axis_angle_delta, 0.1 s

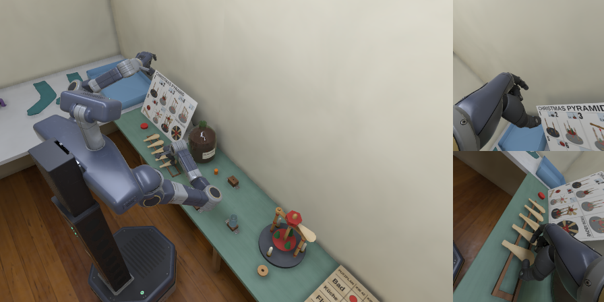R 409 67 36, 0 1 -100, 31 95 1, 25, tips 16 19 107, 17 75 108, 7 44 74, -10 40 66, -21 39 60. L 581 345 431, 52 24 -82, -74 -35 -57, 48, tips 15 -4 125, 15 -90 126, 6 -44 74, -10 -40 66, -21 -39 59. Base. Camera -268 -823 1304, 55 41 -73, 65 -76 6

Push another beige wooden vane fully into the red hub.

right position: 0.0 0.0 -0.3; gripper: 2.6; index: 0.0 0.1 0.1; middle: 0.0 0.0 0.0; ring: 0.0 0.0 0.0; little: 0.1 0.0 -0.1
left position: 0.0 0.0 0.0; gripper: 4.8; thumb: 0.0 0.0 0.0; index: 0.0 0.0 0.0; middle: 0.0 0.0 0.0; ring: 0.0 0.0 0.0; little: 0.0 0.0 0.0
base: 0.0 0.0 0.0
